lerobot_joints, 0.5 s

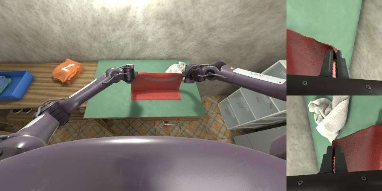R joints 75 59 -101 94 -27 -30 20, 625 -287 182, 66 1 -75, -75 -1 -66, 3. L joints 40 27 -57 90 -28 -64 -3, 625 79 185, 67 1 -75, 75 1 67, 5. Torso joints 825. Base. Head 0 60. Camera 123 -2 759, 50 0 -87, 0 -100 0
{"right_j1.pos": 74.6, "right_j2.pos": 58.5, "right_j3.pos": -101.1, "right_j4.pos": 94.4, "right_j5.pos": -27.4, "right_j6.pos": -29.5, "right_j7.pos": 20.2, "right_grip.pos": 2, "left_j1.pos": 40.0, "left_j2.pos": 27.2, "left_j3.pos": -57.0, "left_j4.pos": 90.0, "left_j5.pos": -28.5, "left_j6.pos": -63.5, "left_j7.pos": -3.5, "left_grip.pos": 4, "t1.pos": 824.8, "forward.pos": 0.0, "left.pos": 0.0, "turn_left.pos": 0.0, "pan.pos": -0.1, "tilt.pos": 60.1}

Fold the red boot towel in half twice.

{"right_j1.pos": 72.4, "right_j2.pos": 53.4, "right_j3.pos": -100.7, "right_j4.pos": 86.4, "right_j5.pos": -27.8, "right_j6.pos": -26.8, "right_j7.pos": 20.6, "right_grip.pos": 4, "left_j1.pos": 41.1, "left_j2.pos": 24.4, "left_j3.pos": -58.0, "left_j4.pos": 82.1, "left_j5.pos": -27.6, "left_j6.pos": -59.1, "left_j7.pos": -5.3, "left_grip.pos": 6, "t1.pos": 825.6, "forward.pos": 0.0, "left.pos": 0.0, "turn_left.pos": 0.0, "pan.pos": 0.0, "tilt.pos": 60.0}
